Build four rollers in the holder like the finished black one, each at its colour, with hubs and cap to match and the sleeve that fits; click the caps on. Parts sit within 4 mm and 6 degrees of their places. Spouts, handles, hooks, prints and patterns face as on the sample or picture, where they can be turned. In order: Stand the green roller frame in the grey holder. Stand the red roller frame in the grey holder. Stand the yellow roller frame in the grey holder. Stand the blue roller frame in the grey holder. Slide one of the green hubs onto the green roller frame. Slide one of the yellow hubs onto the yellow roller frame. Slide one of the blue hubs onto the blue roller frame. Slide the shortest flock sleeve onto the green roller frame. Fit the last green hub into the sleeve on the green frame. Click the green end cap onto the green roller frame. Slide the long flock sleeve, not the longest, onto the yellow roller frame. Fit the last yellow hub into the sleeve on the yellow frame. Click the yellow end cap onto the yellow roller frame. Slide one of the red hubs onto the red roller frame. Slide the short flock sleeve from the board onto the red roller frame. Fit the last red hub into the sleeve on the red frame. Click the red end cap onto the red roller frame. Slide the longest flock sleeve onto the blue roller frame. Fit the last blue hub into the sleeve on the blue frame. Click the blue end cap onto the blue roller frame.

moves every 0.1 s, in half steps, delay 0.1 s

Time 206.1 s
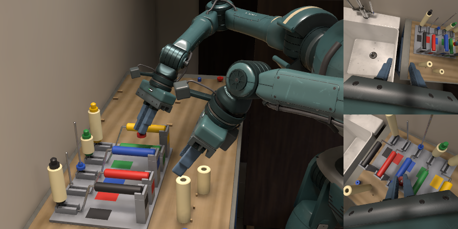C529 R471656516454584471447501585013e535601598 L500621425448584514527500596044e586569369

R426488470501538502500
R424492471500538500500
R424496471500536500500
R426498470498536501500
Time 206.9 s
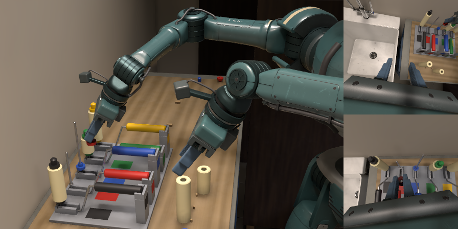C529 R439653504446584499499501600013e512600568 L500621425448584514527500596044e586569369

R456506489501518502500
R467514497500510500500
R481514500
hold
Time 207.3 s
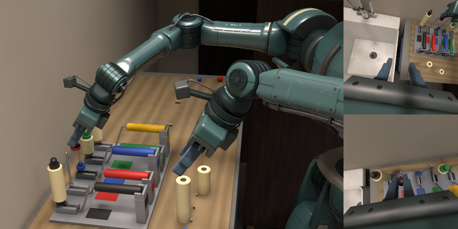C529 R430655502446584505511500599013e508600556 L500621425448584514527500596044e586570369

hold
hold
R498500501
R496500500
R491502501
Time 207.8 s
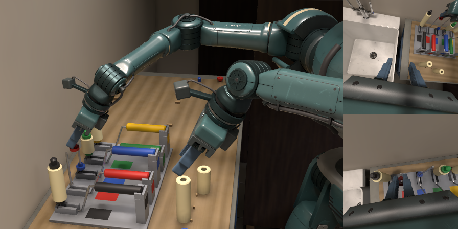C529 R430655502446584505510500599013e508601556 L500621425448584514527500596044e586570369

R489502502
R489502502
R490502499
R490502499
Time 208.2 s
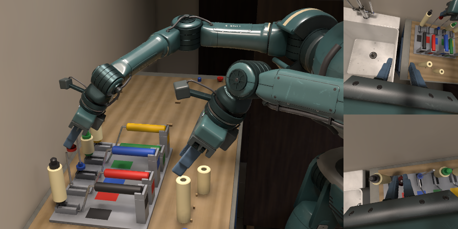C529 R428655502446584505510500599013e507601554 L500621425448584514527500596044e586570369

R491500501
R490502504
R489504502
R489504502
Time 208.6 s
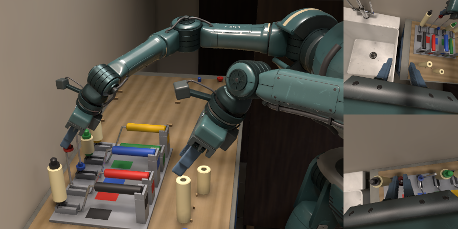C529 R426656502446584505510500599013e507601553 L500621425448584514527500596044e586570369

R493506500
R497508499
R498510501
R498510501
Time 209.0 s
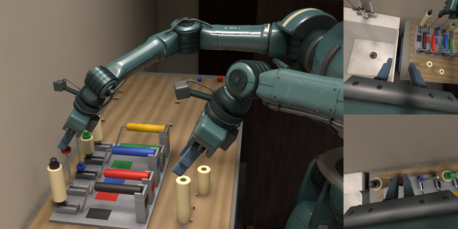C529 R424657502446584505510501599013e507602552 L500621425448584514527500596044e586570369

R500512500
R502510499
R500510500
hold
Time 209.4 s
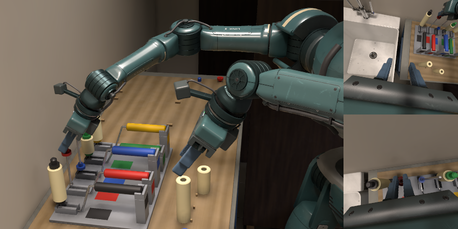C529 R424659502445584505510500599013e507603552 L501621425448584514527500596044e586570369

R500500500
hold
R500502500
R500518500
R500538500
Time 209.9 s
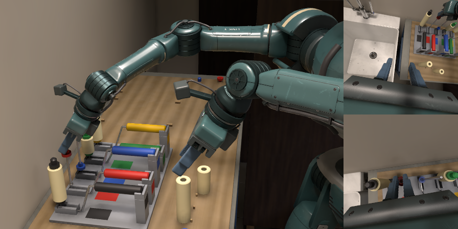C529 R424660502445584505510500599013e507604551 L500621425448584514527500596044e586570369

R500562500
R500580500
R502576499
R502560499
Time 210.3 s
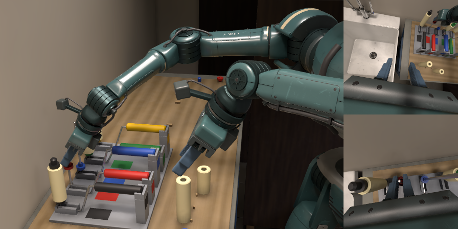C529 R424672502446584505510500599013e507610550 L500621425448584514527500596044e586570369

R500544500
R500532500499500498515
R502516499
hold
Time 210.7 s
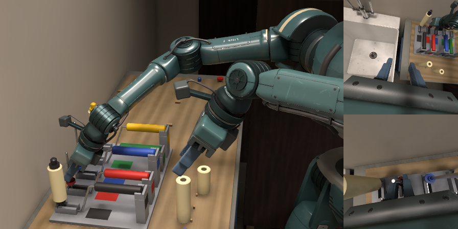C529 R424683502446584505510500599014e507615547 L500621425448584514527500596044e586570369

hold
R500496500500500500530
R500482500
R503468501500498500500
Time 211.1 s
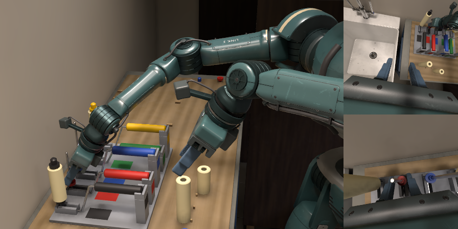C529 R424683502446584505510501599036e507615547 L500621425448584514527500596044e586570369

R516468500500490500500
R531474500500482500500
R545474501500472500500
R555470502500466500500e516472568
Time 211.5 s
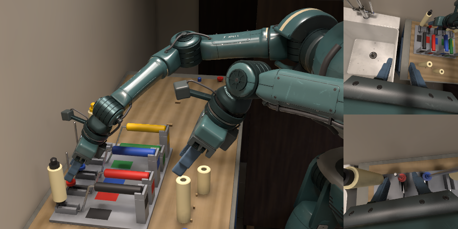C529 R428677502446584501503501600058e508611553 L500621425448584514527500596044e586570369

R561466500500464500500
R563468499500462500500
R563470499500462500500
R563468499500462500500
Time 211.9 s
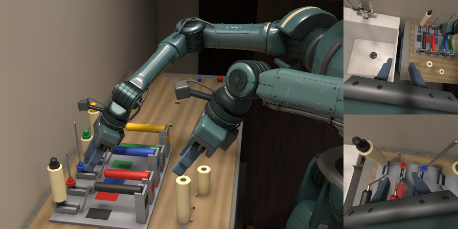C529 R440670502447584487477500597058e512606568 L501621425448584514527500596044e586570369

R563470499500464500500
R563472499500464500500
R564476501499462498500
R564478501499462498500
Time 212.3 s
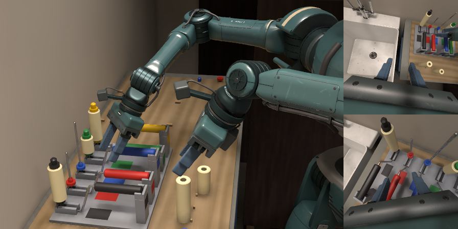C529 R454664502452584473451500587058e518604579 L501621425448584514527500596044e586570369

R564482501502464499500
R564486501502464499500e526490535
R564490501499462498500e528492534
R565494503499462498500e527496533
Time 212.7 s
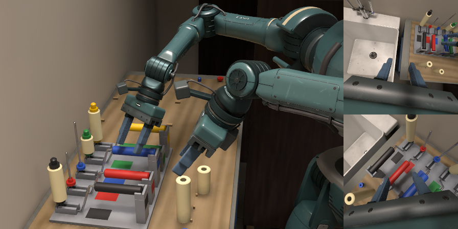C529 R468660502462584462429500570058e524602588 L500621425448584514527500596044e586569369

R565498503500464500500
R567498501500464500500
R567502501500462500500
R565504503500462500500
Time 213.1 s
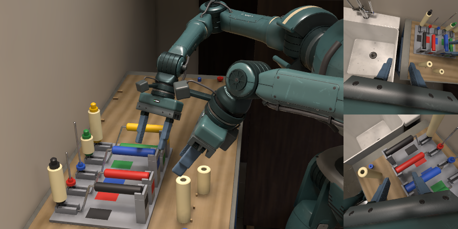C529 R482659502474584452412500548058e530602594 L500621425448584514527500596044e586569369

R566508504502462499500
R568510503501462497500
R566510504499464498500
R566510504500464500500
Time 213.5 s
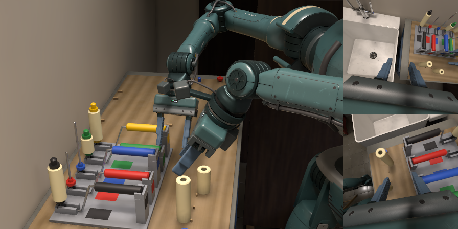C529 R497660503489584447402500522058e535603598 L500621425448584514527500596044e586569369

R566510504500462500500
R564512505500464500500
R554518504500470500500
R540528504502478499500
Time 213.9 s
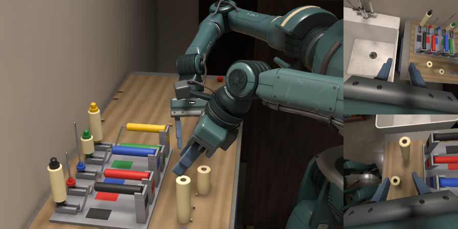C529 R511663504503584446400500495058e538603601 L500621425448584514527500596044e586569369

R523536503499488498500
R510540501499494498500
R503526501
R500510500
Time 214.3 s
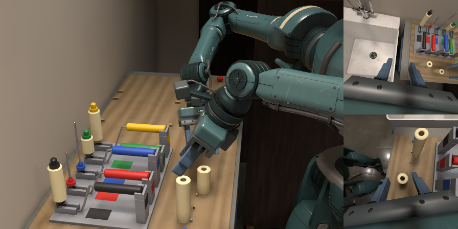C529 R517670504509584446401500483058e538605601 L500621425448584514527500596044e586569369

hold
hold
R500514496
R498530489
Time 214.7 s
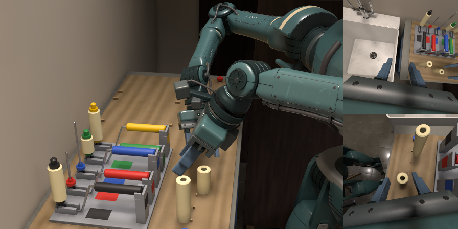C529 R517671504509584446401500483058e538605601 L500621425448584514527500596044e586569369

R500538488500502500500e480502486
R499538491e483502487
R500534496
R502528499
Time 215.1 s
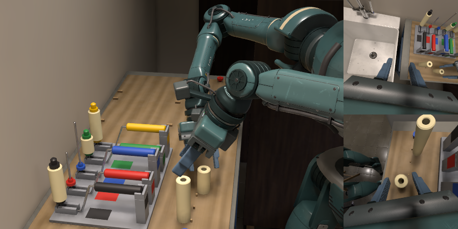C529 R517679502509584447401500484058e534607598 L500621425448584514527500596044e586570369

R500516500
hold
R500500500
R500500500500500500471
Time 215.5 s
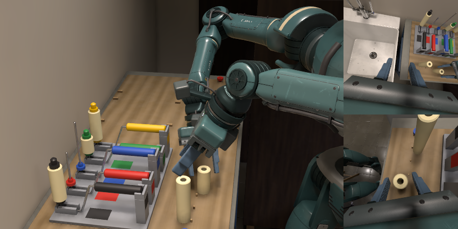C529 R517682502509584447401500484058e533608597 L500621425448584514527500596044e586569369

hold
R500500500
hold
hold
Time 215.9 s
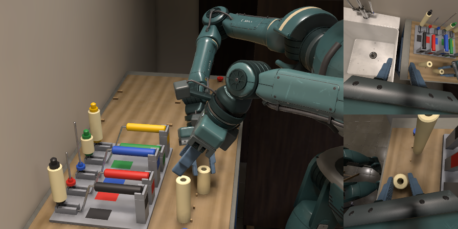C529 R517682502509584446401500484035e533608597 L500621425448584514527500596044e586569369

hold
R500496500
R500482500500500500493
R498466501500502500504
R490460499500506500500
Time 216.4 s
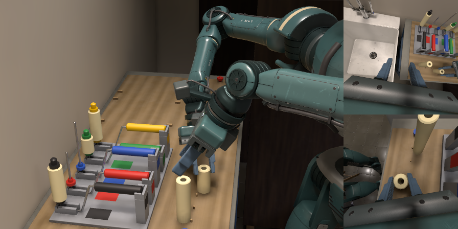C529 R517681502509584446401500484034e534607597 L500621425448584514527500596044e586569369

R482462497500512500500
R466460498500522500500
R453456496498532501500
R446452496500536500500
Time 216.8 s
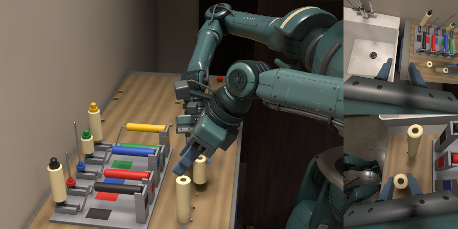C529 R513672501504584446400500494035e535605599 L500621425448584514527500596044e586569369

R443452495501536502500
R443450495501538502500
R444452497500538500500
R442452498500538500500
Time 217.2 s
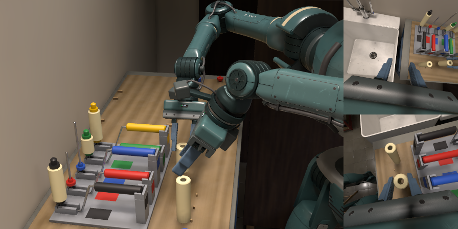C529 R501662501488584447402500521035e535603598 L500621425448584514527500596044e586569369

R444454497500538500500
R444456497500538500500
R444460497498538501500e481478481
R442464498498538501500e478480476
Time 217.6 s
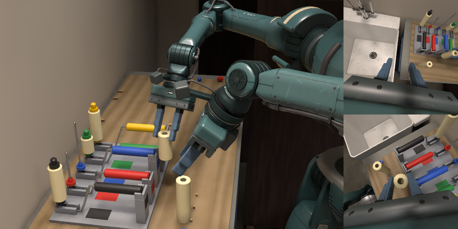C529 R489651500474584452412500548035e531601595 L500621425448584514527500596044e586569369

R443466499501538502500
R446472500500538500500
R445474498500538500500
R445478498500538500500
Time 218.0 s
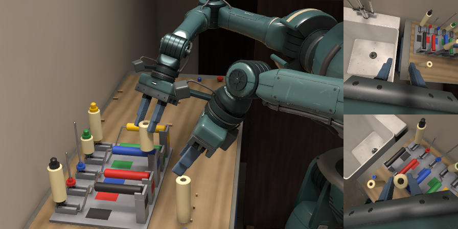C529 R476644500461584461429500570035e527597590 L500621425448584514527500596044e586570369

R445480498500538500500
R446484500501538502500
R446488500501538502500
R446490500500538500500
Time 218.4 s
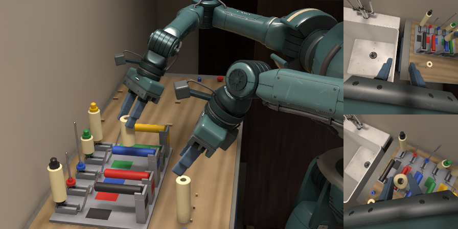C529 R465640500452584474452500588035e521595583 L500621425448584514527500596044e586570369

R448492499498538501500
R449494501498538501500
R449494501500538500500
R449494501501538502500
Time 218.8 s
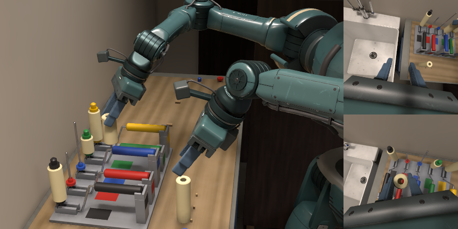C529 R453638500447584488479501598035e515593574 L500621425448584514527500596044e586570369

R449496501501536502500
R447510502500528500500e481498453
R445522503500522500500e483504457
R453530503500512500500e486512466
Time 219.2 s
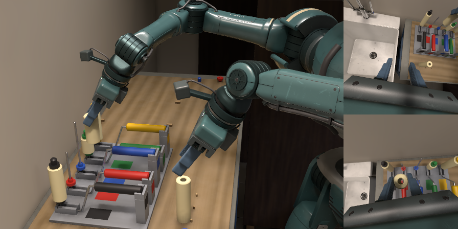C529 R442638501445584502505500600035e511592563 L500621425448584514527500596044e586570369

R464532503500504500500e492516479
R479518501e496510490
R494506501e500500496
Re500498500
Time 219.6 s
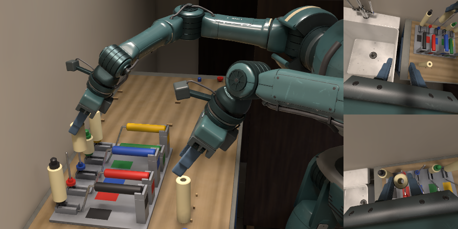C529 R434644501446584505510500599035e509595558 L500622425448584514527500596044e586569369

hold
hold
hold
hold
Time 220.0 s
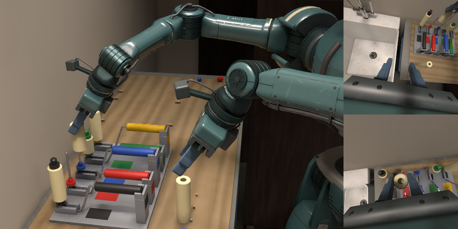C529 R434643501445584505510500599035e509594558 L500621425448584514527500596044e586569369

R482502502
R464504503
R455508504
R457512503
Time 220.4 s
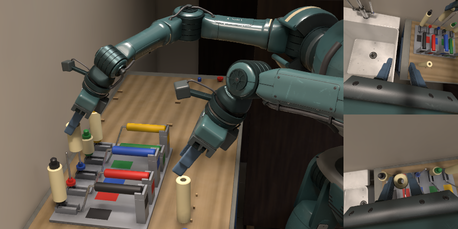C529 R430644502446584505510500599035e508595556 L501621425448584514527500596044e586569369

R472524501
R491542501
R498564501
R500580500
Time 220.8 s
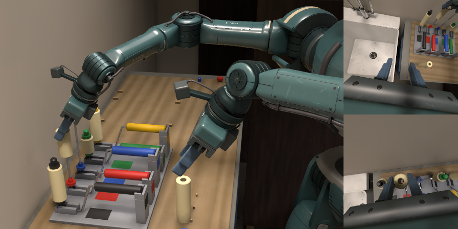C529 R424649502445584505510500599035e507598552 L500621425448584514527500596044e586569369

R500578500
R500564500
R500544500
R500532500
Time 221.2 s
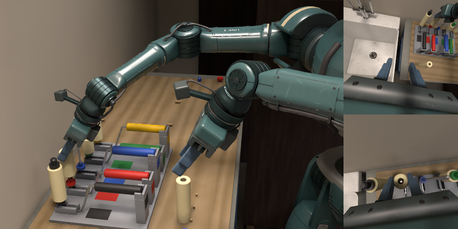C529 R424665502445584505510500599035e507606550 L500621425448584514527500596044e586569369

R502526499
R500532500
R500534500
R501536502
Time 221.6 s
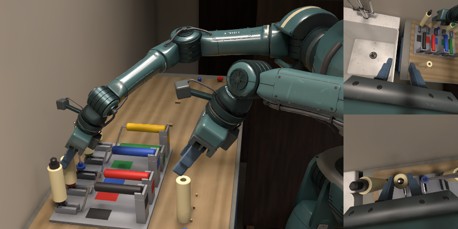C529 R424670502445583505510500599035e507608549 L501621425447584514527500596044e586569369

R501538502
hold
hold
hold
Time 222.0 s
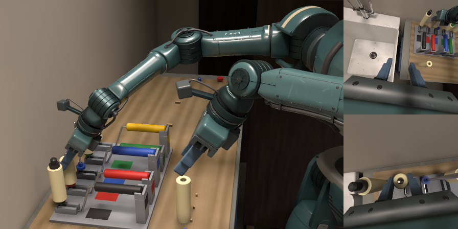C529 R423670502443582506510501599035e507609549 L501621425447584514527500596044e586569369

R504526502
R504518502
R504510502
R503504501500500496515
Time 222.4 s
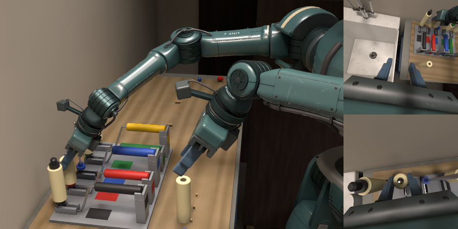C529 R423670502444582505510501599034e507609549 L501621425448584514527500596044e586569369

R503502501
hold
hold
R500494500
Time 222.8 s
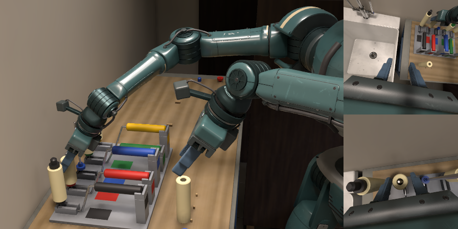C529 R424671502445583505510501599049e507609550 L500621425448584514527500596044e586569369

R500480500
R500460500500500500496
R500432500e497460507
R501412502e498454508
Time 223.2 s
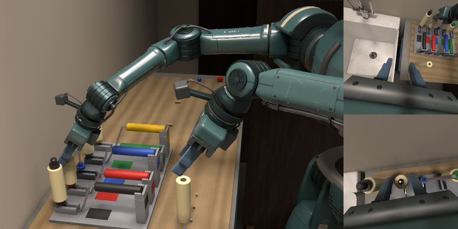C529 R424665502445583505510501599045e507607550 L500621425448584514527500596044e586569369

R503410505e504456514
R508424514502502499500e506462517
R521448534e511476540
R533464555500504500500
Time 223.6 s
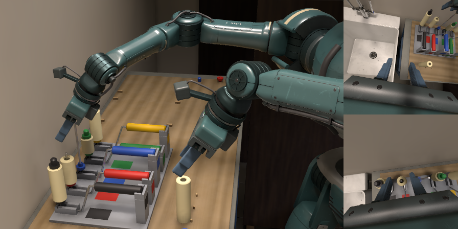C529 R425647504445583506511500599045e507598553 L500621425448584514527500596044e586570369

R547486577
R555496586500504500500
R557502589
R557502589500504500500
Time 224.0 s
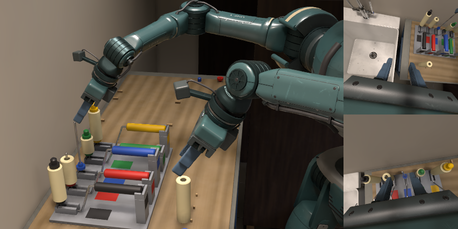C529 R436644521445583507513500599045e513595571 L500621426448584514527500596044e586570369

R558500591
R558500591499504498500
R558502591499504498500
R559502588502504499500
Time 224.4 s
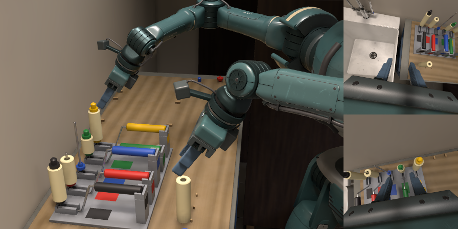C529 R449644540445583508516501599045e526597590 L500621425448584515527500596044e586570369

R557502589502504499500
R557500589500504500500
R557500589500504500500
R557502589500504500500
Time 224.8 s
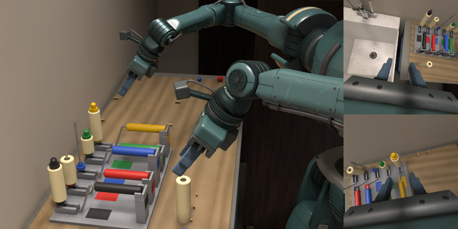C529 R462644559445583510519501598045e543600604 L500621425448584515527500596044e586570369

R558504591
R557504589502504499500e598524529
R557506589
R557510589499504498500
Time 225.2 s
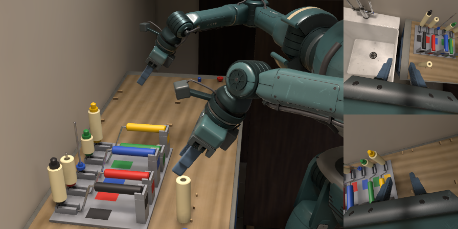C529 R474645578446583511521501598045e564604613 L500621425448584515527500596044e586569369

R559512588499504498500
R559512588500504500500
R557514589500504500500e587518496
R557518589502504499500e584522491
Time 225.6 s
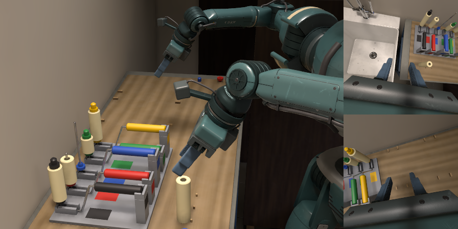C529 R487648597446583512523501597045e585609615 L500621425448584515527500596044e586569369

R556520588502504499500
R556522588500504500500
R556524588500504500500e564514482
R556526588500504500500
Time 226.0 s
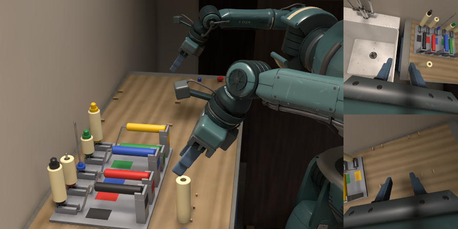C529 R500652616447583514526501597045e602612612 L500621425448584514527500596044e586569369

R556528588500504500500
R558528587e539510483
R558528587502504499500e535514484
R556528588e527514486
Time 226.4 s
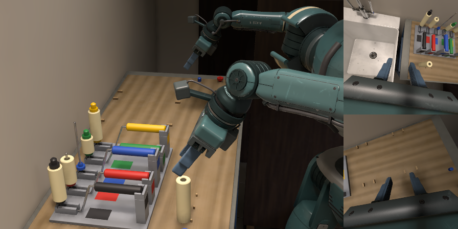C529 R512659635447583515528501596045e613615608 L501621425448584514527500596044e586569369

R555528586500504500500e519512489
R557528585500504500500e513516490
R557528585500504500500
R556528588500504500500
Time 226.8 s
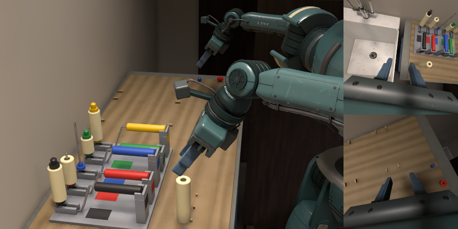C529 R525665653447583516531501595045e617618606 L500621425448584514527500596044e586569369

R556528588500504500500
R555528586502504499500e483516503
R554526584502504499500e474520507
R553526583
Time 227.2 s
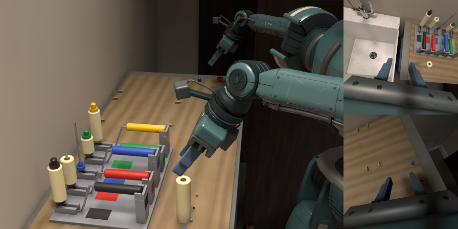C529 R537671672448583517534501594045e615621606 L501621425448584514527500596044e586569369

R546534568500504500500
R534540552
R520542530
R508538514
